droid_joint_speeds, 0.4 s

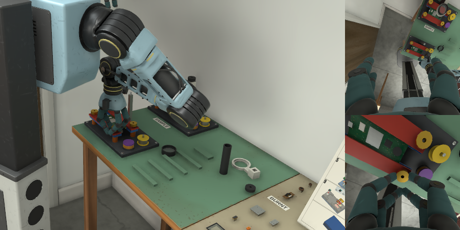R joints 32 35 -76 128 -140 99 -15, 262 -74 69, 0 0 -100, 12 -99 0, 19, tips 19 -17 130, 19 18 131, -19 5 130, -19 -5 130. L joints 128 36 -97 104 -57 97 -22, 397 108 438, 0 0 -100, 0 -100 0, 112, tips 19 66 131, 19 -66 131, -19 -66 131, -19 66 131. Torso joints 755. Base. Camera -737 -825 759, 79 42 -45, 50 -86 8

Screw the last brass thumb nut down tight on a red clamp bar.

[0.13, -0.13, -0.07, -0.15, 0.07, -0.01, 2.18, 0.97, 0.000, 0.000, 0.000, 0.000, 0.000, 0.000, 0.000, 0.000, 0.000, 0.000, 0.000, 0.000, 0.00, 0.00, 0.00, 0.00, 0.00, 0.00, 0.00, 0.00, 0.000, 0.000, 0.000, 0.000, 0.000, 0.000, 0.000, 0.000, 0.000, 0.000, 0.000, 0.000, 0.002, 0.000, 0.000, 0.000]
